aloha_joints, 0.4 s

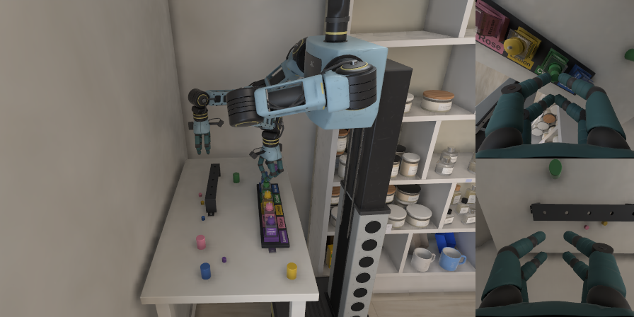R joints 35 35 -38 91 -133 100 123, 494 -242 166, 0 0 -100, 3 100 0, 26, tips 18 -21 131, 19 21 131, -19 20 131, -19 -20 131. L joints 80 -7 -121 104 -109 64 58, 233 -78 115, 0 -1 -100, 49 -87 1, 9, tips 19 12 130, 19 -12 130, -19 -6 128, -19 6 128. Torso joints 896. Base. Camera 373 977 741, -1 -89 -46, -100 4 -4
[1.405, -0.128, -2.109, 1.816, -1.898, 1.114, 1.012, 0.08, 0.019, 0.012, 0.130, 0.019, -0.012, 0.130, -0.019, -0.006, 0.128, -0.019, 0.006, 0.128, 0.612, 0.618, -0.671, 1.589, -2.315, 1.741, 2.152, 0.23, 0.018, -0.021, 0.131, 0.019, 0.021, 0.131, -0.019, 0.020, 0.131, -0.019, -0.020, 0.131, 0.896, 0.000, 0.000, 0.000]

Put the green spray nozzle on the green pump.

[1.399, -0.129, -2.115, 1.810, -1.904, 1.108, 1.012, 0.07, 0.019, 0.013, 0.130, 0.019, -0.013, 0.130, -0.019, -0.007, 0.128, -0.019, 0.007, 0.128, 0.612, 0.617, -0.671, 1.587, -2.315, 1.741, 2.151, 0.23, 0.018, -0.022, 0.131, 0.019, 0.020, 0.132, -0.019, 0.021, 0.131, -0.019, -0.021, 0.131, 0.896, 0.000, 0.000, 0.000]
